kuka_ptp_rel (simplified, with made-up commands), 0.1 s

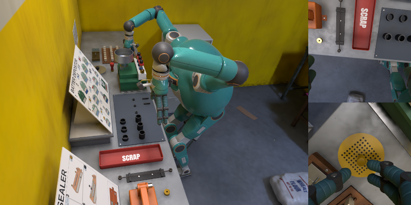R joints 111 115 -82 130 104 -82 -7, 363 -376 75, 0 0 -100, 68 73 -1, 23, tips 0 -21 145, 12 19 147, -12 19 146. L joints 40 132 1 87 -51 104 -81, 394 464 301, 0 0 -100, 0 -100 0, 126, tips 0 75 145, 12 -74 147, -12 -74 147. Torso joints 379. Base. Camera 606 1088 862, -23 -74 -63, -97 25 7

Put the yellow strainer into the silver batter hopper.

R: PTP_REL {A1 -0.27, A2 -0.28, A3 -0.08, A4 0.33, A5 -0.82, A6 0.35, A7 0.62}
R: GRIP(24.1)
